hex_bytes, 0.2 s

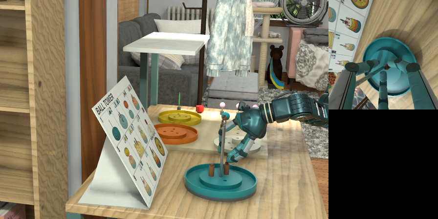R 203 493 1314, -52 85 11, 83 53 -18, 26, tips 0 -21 152, 18 11 152, -19 11 153. Base. Camera 585, 1 27 96, 100 -3 0

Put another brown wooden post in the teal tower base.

99078C7DD80A8878E0D37800800800800800800800800800800800800
